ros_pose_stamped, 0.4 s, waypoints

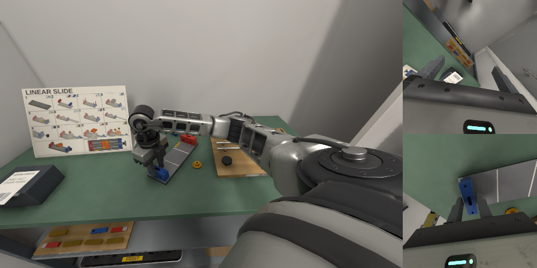R 453 -162 53, 0 0 -100, 35 -94 0, 32. L 420 262 301, 0 0 -100, 0 100 0, 110. Base. Head -43 36. Camera 104 -60 445, 59 -55 -59, -68 -73 0
right_pose: {position: {x: 0.4528, y: -0.1625, z: 0.0530}, orientation: {x: -0.984, y: -0.180, z: 0.002, w: 0.002}}
right_gripper: {position: 0.0319}
left_pose: {position: {x: 0.4203, y: 0.2616, z: 0.3010}, orientation: {x: -0.001, y: 1.000, z: 0.000, w: 0.000}}
left_gripper: {position: 0.1100}
base: {forward: 0.0000, left: 0.0000, turn_left: 0.000}
head: {pan: -0.749, tilt: 0.628}

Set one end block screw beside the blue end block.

right_pose: {position: {x: 0.4603, y: -0.2263, z: 0.0856}, orientation: {x: -0.974, y: -0.227, z: 0.001, w: 0.000}}
left_pose: {position: {x: 0.4208, y: 0.2617, z: 0.3007}, orientation: {x: -0.001, y: 1.000, z: 0.000, w: 0.000}}
base: {forward: -0.0001, left: 0.0000, turn_left: 0.000}
